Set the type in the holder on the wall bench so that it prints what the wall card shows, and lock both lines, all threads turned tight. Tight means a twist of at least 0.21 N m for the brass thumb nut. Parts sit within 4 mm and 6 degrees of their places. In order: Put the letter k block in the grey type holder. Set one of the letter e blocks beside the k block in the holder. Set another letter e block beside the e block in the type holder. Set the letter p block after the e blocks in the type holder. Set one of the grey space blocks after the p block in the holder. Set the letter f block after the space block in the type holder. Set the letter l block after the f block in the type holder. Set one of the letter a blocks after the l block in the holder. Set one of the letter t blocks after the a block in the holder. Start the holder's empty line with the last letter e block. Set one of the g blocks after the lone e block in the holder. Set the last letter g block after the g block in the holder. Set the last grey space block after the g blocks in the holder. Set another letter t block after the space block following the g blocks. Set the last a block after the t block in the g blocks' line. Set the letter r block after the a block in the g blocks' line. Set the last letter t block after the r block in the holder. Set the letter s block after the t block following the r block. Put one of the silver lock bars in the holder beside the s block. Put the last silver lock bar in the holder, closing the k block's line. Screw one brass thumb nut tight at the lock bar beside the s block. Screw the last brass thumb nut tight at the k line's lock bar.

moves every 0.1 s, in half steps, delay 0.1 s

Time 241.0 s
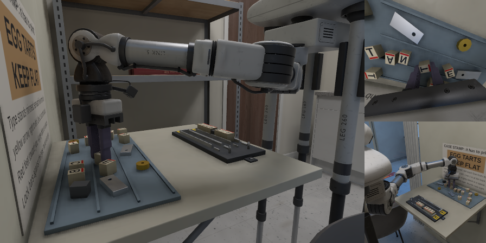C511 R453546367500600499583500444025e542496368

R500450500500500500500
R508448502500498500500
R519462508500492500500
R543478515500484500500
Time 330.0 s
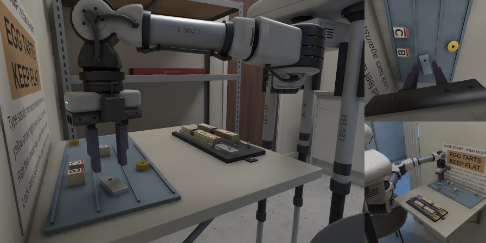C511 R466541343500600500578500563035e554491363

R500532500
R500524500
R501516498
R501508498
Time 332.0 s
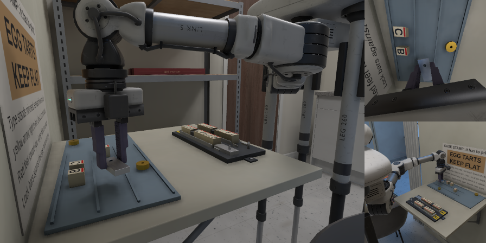C511 R468539343500600500574500567025e556489363

R576494546502414499500
R590498555502398499500
R597500559502390499500
R599500560501388498500
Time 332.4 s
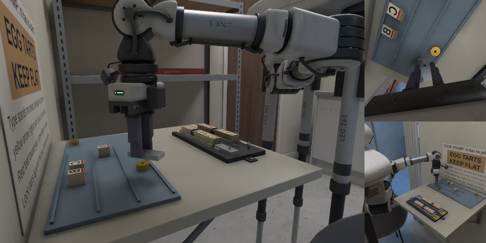C511 R482537352499600500528500596025e571488359

R598500561502388499500
R598502561502388499500
R598500561502386501500
R598500561502386499500e593470518
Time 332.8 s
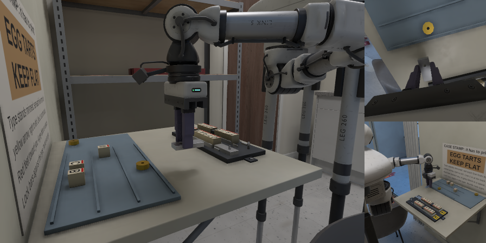C511 R502537364500600500451500587025e592482358

R599500560502388499500e590466526
R597502559502388499500e591464532
R598500561501388498500e591466538
R595500560501390498500e588492533
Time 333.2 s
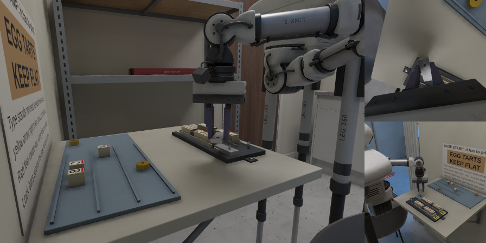C511 R521537377500600500404500526025e611475363

R579502549502408501500e576500532
R558504535502432501500e558492530
R535506521502458499500e535488521
R519506512501478498500e515494511
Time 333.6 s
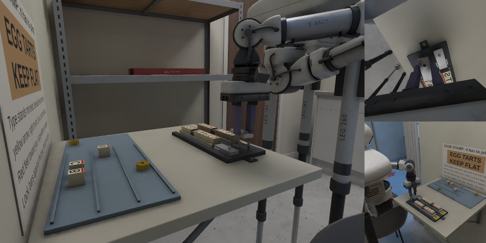C511 R538537387499600500407499463025e626473370

R507506504500492500500
R502506501
R500506500
hold
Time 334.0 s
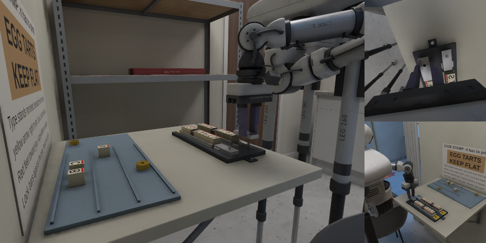C511 R540539388500600500411500453025e629473372

R500504500
R500502500
hold
hold
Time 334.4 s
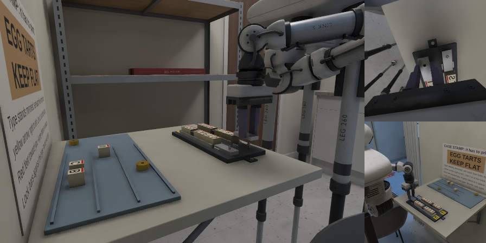C511 R540540388500600500411500454025e629473372

R500502500499500498500
R498506501493500496500e486502490
R498508501491500495500e481502488
R498504501492502498500e485500493
R500502500e494500498
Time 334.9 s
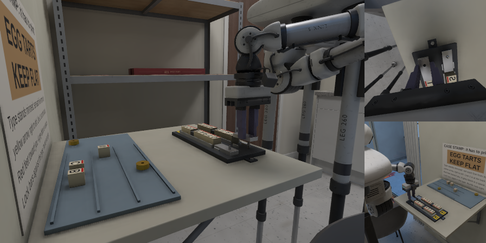C511 R540541388502600496411500454025e626473370

R500504500e497514495
R500510500e499524491
R500512500e496520493
R500512500e499510496
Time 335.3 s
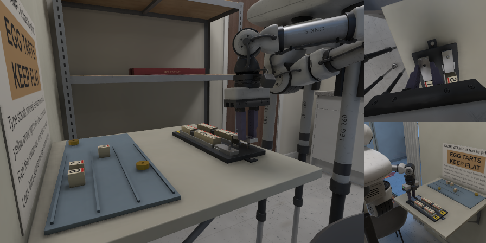C511 R540542388502600495411500454025e625475369

R500510500e497506497
R499510502
R500510500
R500508500
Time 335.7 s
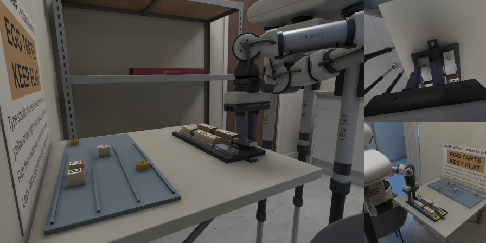C511 R540544389502600495411500454025e625477368

R500508500
R500508500
R500508500
R500508500
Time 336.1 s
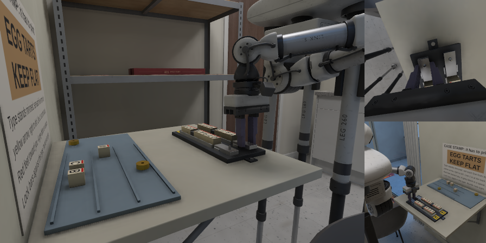C511 R540546389502600495411500454025e625478368

hold
hold
hold
R500500500500500500500
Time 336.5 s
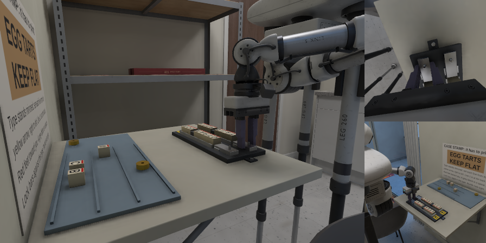C511 R540547389502600495411500455025e625478368

hold
hold
hold
R500500500500500500510
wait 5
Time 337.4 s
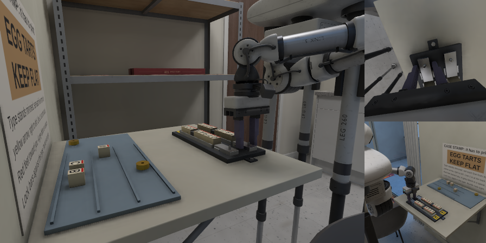C511 R540547388502600496411500454035e625478368

R500498500
R500478500
R500454500498498499500
R496450499
R487466496500496500503
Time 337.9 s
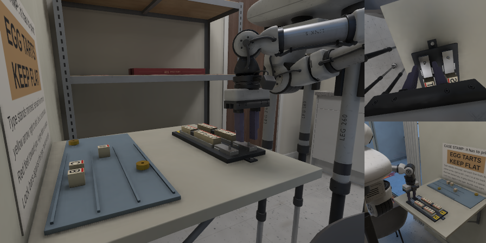C511 R540541388502600495411500454035e625476369

R465482485502494499500
R441490474502488501500
R417496462502482501500
R399500454501478502500e404500471
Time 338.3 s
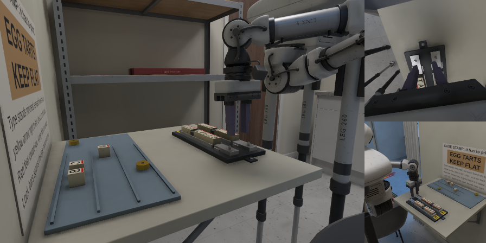C511 R531537385503600496414500448038e619473367

R387500451501476502500
R386500450503476503500
R386498448501476502500
R386500448501476502500
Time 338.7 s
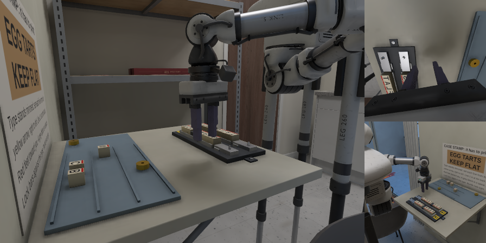C511 R509537375502600499424501435038e599473362

R386500450501476504500
R387502451501476504500e402522499
R405506456501478502500
R427514465501484502500
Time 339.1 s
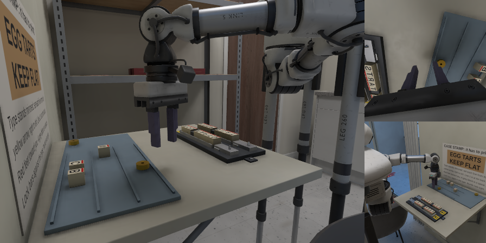C511 R486537364501600500436501423038e578475361

R455514478499490502500
R476510489
R491508495499498502500
R496508499
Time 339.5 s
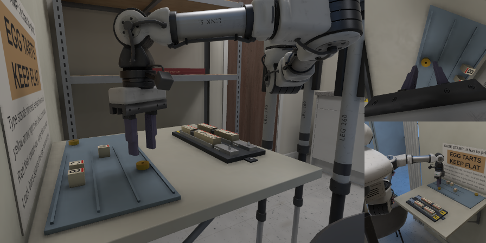C511 R477539360501600500441501419038e567478362

hold
hold
hold
R500512500
R499526502
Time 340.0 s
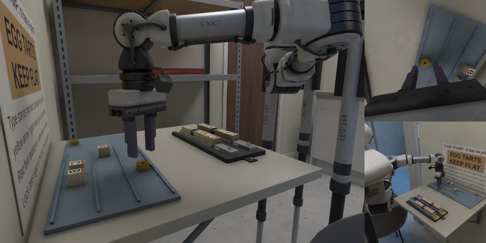C511 R477540360500600501441500419038e567479361

R499534502498500499500
R500532500
R500524500
R500516500
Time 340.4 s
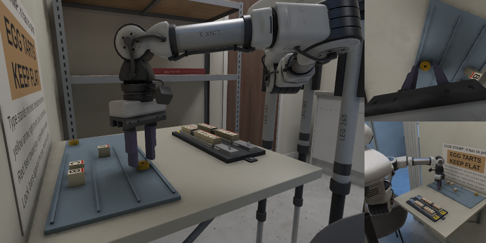C511 R477546361500600500441500419038e567481361

hold
hold
R500502500500500500481
hold
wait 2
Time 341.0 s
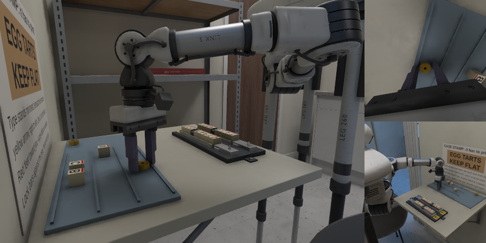C511 R477548361500600500441500419038e567482361

hold
hold
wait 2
R500472500500500500490
R502446501
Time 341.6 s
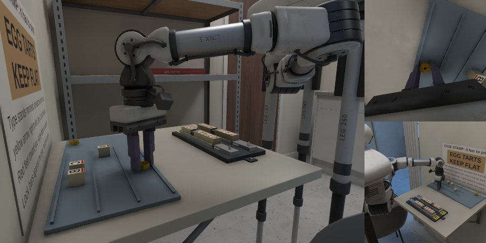C511 R477548361500600500441500419027e567482361

R506442502
R517462505
R538480514500498500500
R562488523
